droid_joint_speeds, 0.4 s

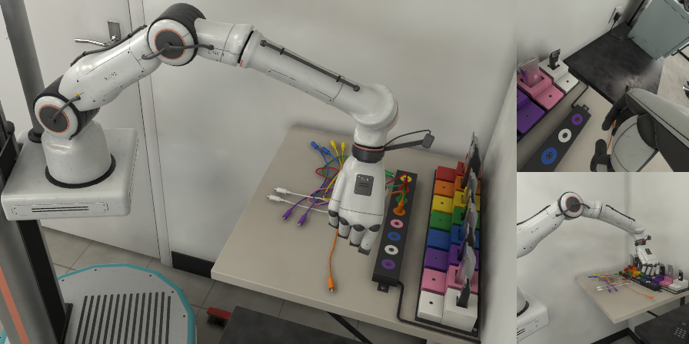R joints 19 47 62 -44 84 73, 719 -278 93, 12 29 -95, -32 -89 -32, 9, tips 24 45 155, 25 89 156, 8 61 105, -14 57 94, -30 55 85. Torso joints 525. Base. Camera 392 -1119 919, 8 79 -61, 100 -9 2

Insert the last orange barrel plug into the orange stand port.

[-0.06, 0.14, -0.14, -0.49, 0.62, 0.88, 0.93, 0.000, 0.000, 0.000, 0.000, 0.000, 0.000, 0.000, 0.000, 0.000, 0.000, 0.000, 0.000, 0.000, 0.000, 0.000, 0.000, 0.000, 0.000, 0.000]
